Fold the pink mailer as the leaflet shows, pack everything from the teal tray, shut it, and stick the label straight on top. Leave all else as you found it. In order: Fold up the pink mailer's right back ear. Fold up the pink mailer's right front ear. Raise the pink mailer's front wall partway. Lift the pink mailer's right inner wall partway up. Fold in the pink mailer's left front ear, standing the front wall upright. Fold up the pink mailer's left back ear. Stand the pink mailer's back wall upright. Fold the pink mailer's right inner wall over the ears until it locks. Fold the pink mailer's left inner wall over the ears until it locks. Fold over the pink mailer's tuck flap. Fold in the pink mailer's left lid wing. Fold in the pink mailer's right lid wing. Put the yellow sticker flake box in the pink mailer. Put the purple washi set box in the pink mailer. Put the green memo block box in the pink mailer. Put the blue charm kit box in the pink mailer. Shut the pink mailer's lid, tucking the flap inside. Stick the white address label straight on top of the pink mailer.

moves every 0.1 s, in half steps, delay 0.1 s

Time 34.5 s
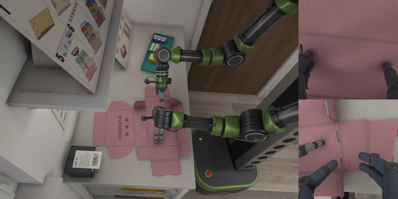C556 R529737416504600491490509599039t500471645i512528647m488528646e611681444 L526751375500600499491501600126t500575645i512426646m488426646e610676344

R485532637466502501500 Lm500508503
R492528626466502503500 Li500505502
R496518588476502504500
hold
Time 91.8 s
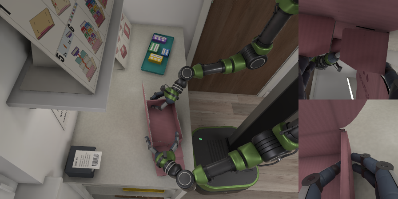C556 R521745406425564485483502598005t500490643i512512646m488513646e642687447 L531737355493524597401512489126t500572645i512429646m488429647e626682328

hold
R502500500
R502506500504500500500 L502506502
R500510500506500501500 L502510502
R500516500506500499500
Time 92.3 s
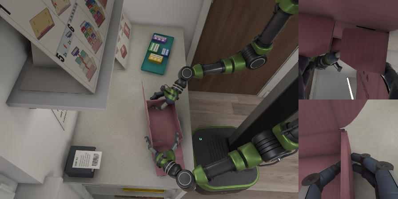C556 R521745406425564485483502598005t500490643i512512646m488513646e642687447 L531737355493524597401512489126t500572645i512428646m488429647e626682328

R500516500506502497500
R502512500t500508496 Li500501501
L504506500i500502501
hold
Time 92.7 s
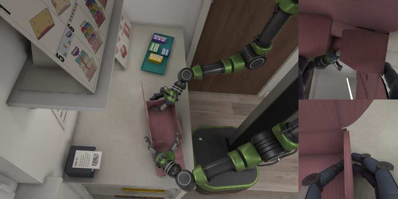C556 R521748406426566488483499599005t500491643i512513646m488513646e641686446 L531738356493524597401513489126t500572645i512427646m488429647e625682328

Li500503501
Li500503501
Lt500498500i500504501m500501500
Lt500495500i500507501m500505500
L506506503t500495500
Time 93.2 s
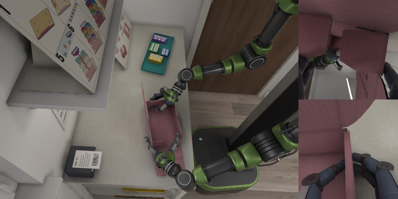C556 R521748406426566489483498599005t500491643i512513646m488513647e641687446 L531738355493524597401513489126t500571645i512428646m488429647e625682328

L508506503t500496500m500504500
L510506503t500493502i500506502m500504501
Lt500484504i500513504m500510503
L510506503t500480504i500515504m500513503
